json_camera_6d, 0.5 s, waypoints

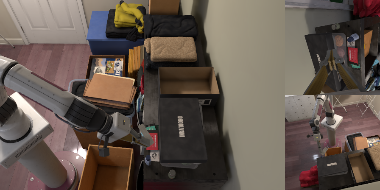R 9 172 870, 69 44 58, -72 43 54, 1. Camera 1958, 0 -58 -81
{"arm": {"position": [0.009, 0.172, 0.870], "rotation": [0.014, 0.789, -0.614, -0.722, 0.433, 0.540], "gripper": 0.001}}

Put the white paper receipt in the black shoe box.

{"arm": {"position": [0.069, 0.019, 0.933], "rotation": [0.116, 0.738, -0.665, -0.749, 0.505, 0.430], "gripper": 0.000}}
